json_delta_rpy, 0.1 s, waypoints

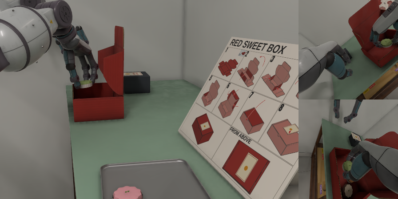R 668 186 104, 12 -4 -99, 60 80 4, 45, tips 21 25 153, 30 90 154, 6 91 154. L 649 409 173, 16 -3 -99, -96 22 -16, 24, tips 21 -36 153, 30 -80 154, 5 -80 154. Base. Camera 616 -917 318, 25 94 -25, 97 -25 0

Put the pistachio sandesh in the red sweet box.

{"right": {"position": {"x": 19.1, "y": 6.1, "z": -10.1}, "rotation": {"roll": 1.9, "pitch": 2.3, "yaw": -1.9}, "grip": 0.26, "thumb": {"thumb_x": 0.1, "thumb_y": 7.0, "thumb_z": -0.9}, "index": {"index_x": -0.1, "index_y": -3.6, "index_z": -0.6}, "middle": {"middle_x": 0.1, "middle_y": -2.6, "middle_z": -0.7}}, "left": {"position": {"x": 0.2, "y": -0.4, "z": -0.2}, "rotation": {"roll": -0.4, "pitch": 0.0, "yaw": -0.5}, "grip": 0.19, "thumb": {"thumb_x": 0.1, "thumb_y": 0.1, "thumb_z": 0.0}, "index": {"index_x": 0.0, "index_y": 0.7, "index_z": 0.0}, "middle": {"middle_x": 0.0, "middle_y": -0.1, "middle_z": 0.0}}, "base": {"forward": -0.5, "left": -0.5, "turn_left": 0.0}}
